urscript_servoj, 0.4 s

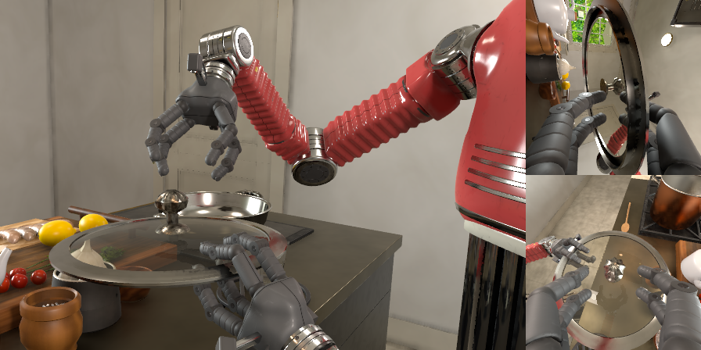R joints 39 40 -17 114 -103 90 -107, 516 -185 277, 33 60 -73, 88 -48 0, 67, tips 18 -42 146, 18 42 147, -18 42 146, -18 -42 146. L joints 2 -7 -11 90 -69 51 -105, 490 -60 174, 46 -80 39, -19 34 92, 18, tips 18 16 146, 18 -18 146, -18 -18 146, -18 16 146. Torso joints 617. Camera 589 512 379, -25 -95 -17, -97 25 4
servoj([0.6770, 0.6996, -0.3008, 1.9884, -1.8057, 1.5676, -1.8740]) # right
rq_move(119) # right
set_thumb([0.018, -0.042, 0.146]) # right
set_index([0.018, 0.042, 0.147]) # right
set_middle([-0.018, 0.042, 0.146]) # right
set_ring([-0.018, -0.042, 0.146]) # right
servoj([0.0303, -0.1141, -0.1967, 1.5753, -1.2065, 0.8977, -1.8346]) # left
rq_move(218) # left
set_thumb([0.018, 0.016, 0.146]) # left
set_index([0.018, -0.018, 0.146]) # left
set_middle([-0.018, -0.018, 0.146]) # left
set_ring([-0.018, 0.016, 0.146]) # left
set_torso([0.617])

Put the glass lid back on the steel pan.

servoj([0.6759, 0.7010, -0.3004, 1.9907, -1.8051, 1.5669, -1.8732]) # right
rq_move(118) # right
set_index([0.018, 0.042, 0.146]) # right
set_middle([-0.018, 0.042, 0.147]) # right
servoj([0.0316, -0.1259, -0.1888, 1.5624, -1.1856, 0.9151, -1.8593]) # left
rq_move(248) # left
set_thumb([0.019, -0.010, 0.132]) # left
set_index([0.019, 0.015, 0.130]) # left
set_middle([-0.017, 0.015, 0.131]) # left
set_ring([-0.017, -0.017, 0.127]) # left
